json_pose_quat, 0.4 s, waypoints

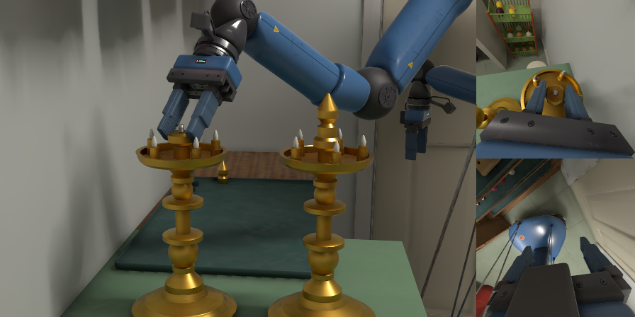R 272 -215 843, 0 0 -100, 0 -100 0, 94. L 349 821 1061, -1 71 -71, 100 1 0, 37. Base. Camera -180 1589 1230, 48 -85 -22, -87 -49 0
{"right": {"position": [0.272, -0.215, 0.843], "rotation": [0.000, 1.000, 0.000, 0.000], "gripper": 0.094}, "left": {"position": [0.349, 0.821, 1.061], "rotation": [0.273, -0.649, -0.658, -0.269], "gripper": 0.037}, "base": [0.000, 0.000, 0.000]}

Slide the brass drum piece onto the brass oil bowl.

{"right": {"position": [0.272, -0.215, 0.842]}, "left": {"position": [0.349, 0.821, 1.059], "rotation": [0.274, -0.650, -0.656, -0.269], "gripper": 0.052}}
